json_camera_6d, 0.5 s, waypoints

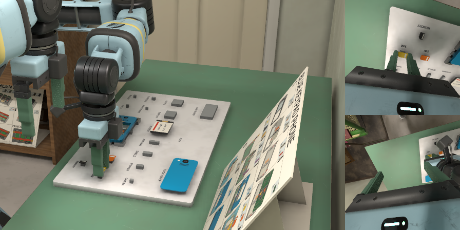R -228 -1 1023, -1 90 44, 25 -42 87, 110. L -150 109 1214, -1 90 44, 25 -42 87, 24. Base. Camera 1468, 1 -90 -44
{"right": {"position": [-0.228, -0.001, 1.023], "rotation": [-0.968, -0.121, 0.218, 0.249, -0.421, 0.872], "gripper": 0.110}, "left": {"position": [-0.150, 0.109, 1.214], "rotation": [-0.969, -0.120, 0.217, 0.248, -0.420, 0.873], "gripper": 0.024}, "base": [0.000, 0.000, 0.000]}

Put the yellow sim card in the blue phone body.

{"right": {"position": [-0.228, -0.001, 1.023], "rotation": [-0.968, -0.121, 0.218, 0.249, -0.421, 0.872], "gripper": 0.110}, "left": {"position": [-0.145, 0.031, 1.335], "rotation": [-0.969, -0.120, 0.216, 0.247, -0.421, 0.873], "gripper": 0.022}, "base": [0.000, 0.000, 0.000]}
